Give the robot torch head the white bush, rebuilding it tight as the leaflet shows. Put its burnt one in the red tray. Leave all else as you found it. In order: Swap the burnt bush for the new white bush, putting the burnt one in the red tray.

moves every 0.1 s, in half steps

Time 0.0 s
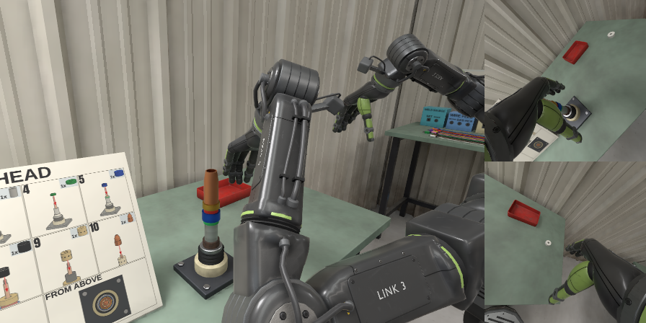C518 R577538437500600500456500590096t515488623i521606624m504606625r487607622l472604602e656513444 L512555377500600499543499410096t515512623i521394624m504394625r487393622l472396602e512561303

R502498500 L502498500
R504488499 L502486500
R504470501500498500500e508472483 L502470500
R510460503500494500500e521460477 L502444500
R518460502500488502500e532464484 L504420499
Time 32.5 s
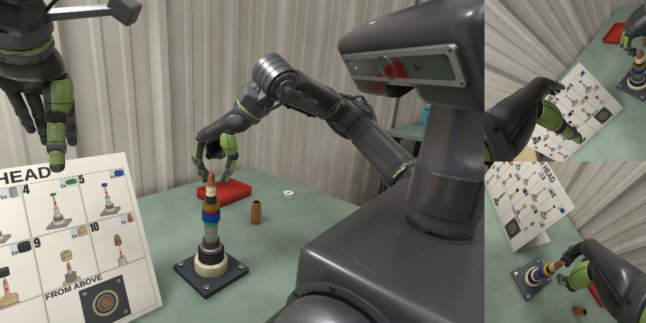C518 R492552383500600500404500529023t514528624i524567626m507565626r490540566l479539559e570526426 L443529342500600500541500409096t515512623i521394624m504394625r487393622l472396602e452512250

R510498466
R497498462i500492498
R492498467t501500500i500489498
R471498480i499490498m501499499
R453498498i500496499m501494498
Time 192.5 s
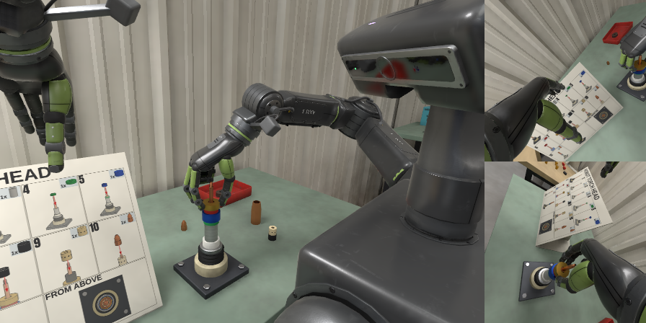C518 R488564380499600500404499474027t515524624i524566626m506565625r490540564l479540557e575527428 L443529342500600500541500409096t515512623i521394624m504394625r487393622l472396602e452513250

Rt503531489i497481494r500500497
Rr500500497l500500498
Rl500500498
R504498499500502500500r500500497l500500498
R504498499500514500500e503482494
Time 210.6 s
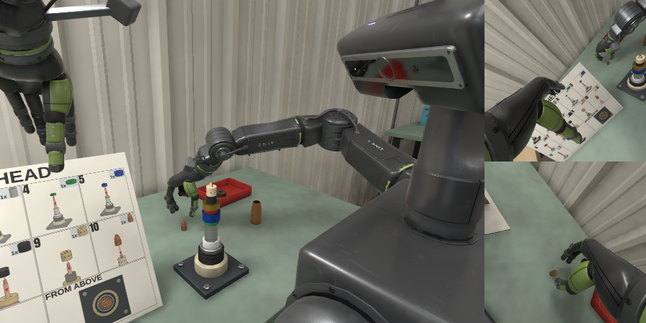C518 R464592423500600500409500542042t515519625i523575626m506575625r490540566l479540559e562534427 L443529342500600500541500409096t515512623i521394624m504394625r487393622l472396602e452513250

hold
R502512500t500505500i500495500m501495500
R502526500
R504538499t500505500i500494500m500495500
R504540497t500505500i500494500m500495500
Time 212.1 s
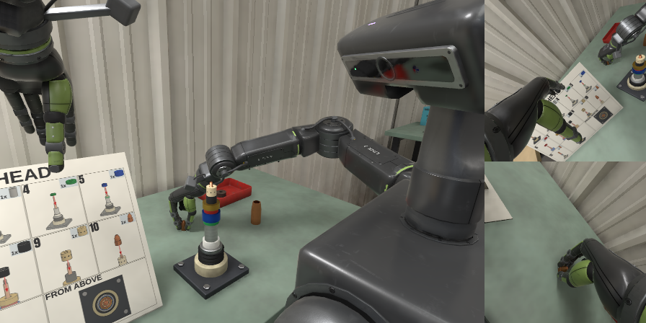C518 R465602423500600500409500542007t515534625i524555627m507557626r490540566l479540559e561539427 L443529342500600500541500409096t515512623i521394624m504394625r487393622l472396602e452513250

Rt501513495i499494497m499496497r500501498l500500498
Rt501514495r500500497
Rt501512496m500495497l501500497
Rt501510497i498494498r500500497
R502494500r500500497l501501498
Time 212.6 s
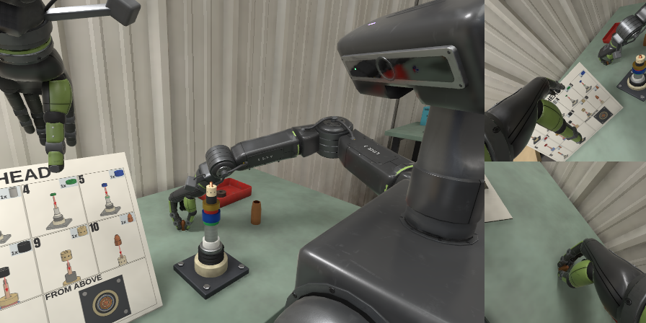C518 R465602423500600500409500542005t515537624i525555626m506558625r490540563l479540557e561539427 L443529342500600500541500409096t515512623i521394624m504394625r487393622l472396602e452513250

R502480500l500500498
R502462500r500500497l500500498
R505442495500496500500
R509430489500494500500r500501497l500501498
R515428476500488500500
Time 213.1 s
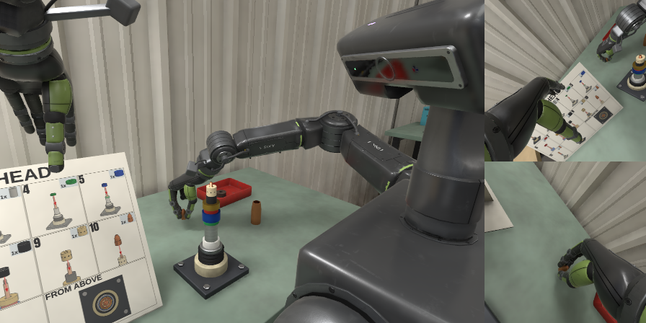C518 R465592421500600500408500540005t515536624i524555626m507558625r490540559l479540553e563535427 L443529342500600500541500409096t515512623i521394624m504394625r487393622l472396602e452513250

R522430465500482500500e522464495
R525428458500480500500t502511497r500501499l500501498
R525426458500480500500
R525428458500480500500t502511496i498493497m499494497r500501499
R525428458498478500500t502513495i498492497m499493497r499501499
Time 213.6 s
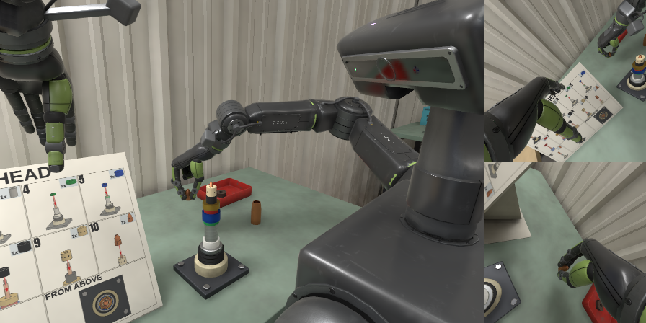C518 R471573411499600501403499523005t515536624i524555626m507558625r490541557l478542551e569526426 L443529342500600500541500409096t515512623i521394624m504394625r487393622l472396602e452513250

R524428456498478498500r499501499
R525426458500480498500t502514495r499501499
R524428456500480500500
R524428456500478500500
R526434454500480500500
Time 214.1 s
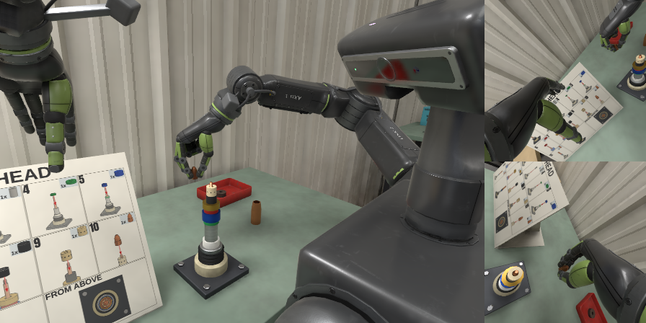C518 R477554399500600501400500503005t515536624i524555626m506557625r489542556l478542551e573521424 L443529342500600500541500409096t515512623i521394624m504394625r487393622l472396602e452513250

R528440452498484500500e509474489
R531458447498488500500e513474488
R533476443
R533490443500498500500
R529496448
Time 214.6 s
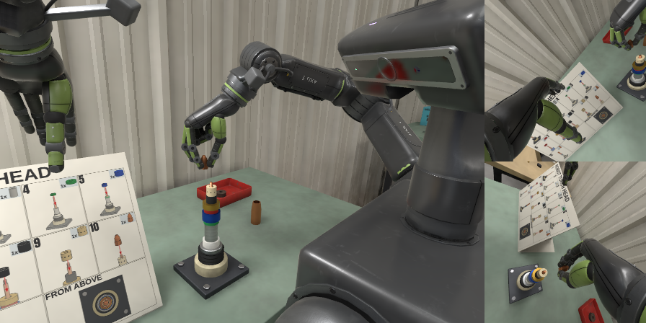C518 R485545385499600501400499494005t515536624i524555626m506557625r489542556l478542551e576515421 L443529342500600500541500409096t515512623i521394624m504394625r487393622l472396602e452513250

R522508465i498491497m500493497r500501500
R513516480t502514495i498491496
R507512493
hold
hold
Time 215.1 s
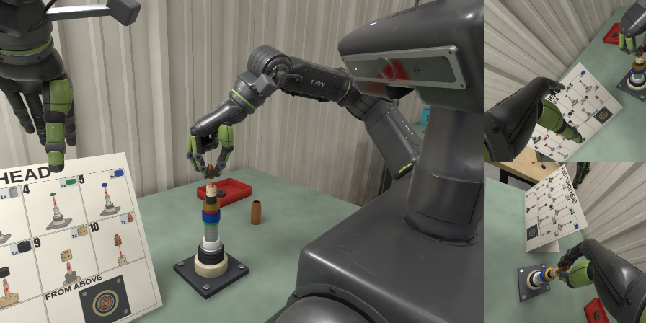C518 R488547380500600500400500494005t515536624i524554625m506557625r490543556l478542551e577514421 L443529342500600500541500409096t515512623i521394624m504394625r487393622l472396602e452513250

hold
R504498499498500502500
R506500499497502508500
R506502501
R504506501499500504500
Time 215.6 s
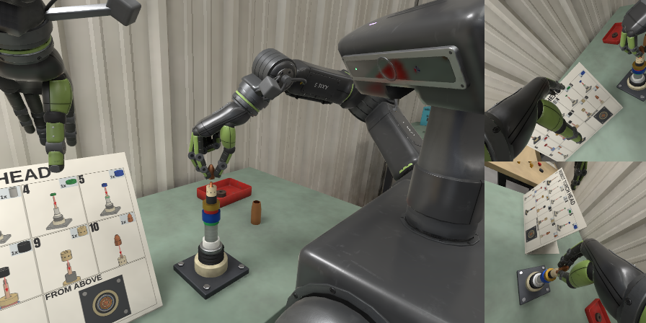C518 R489548380496600499400496495005t515536624i524554625m506557625r490543556l478542551e579515422 L443529342500600500541500409096t515512623i521394624m504394625r487393622l472396602e452513250

R502510500500500502500
R502510500
R502510500
R502510500
R502510502
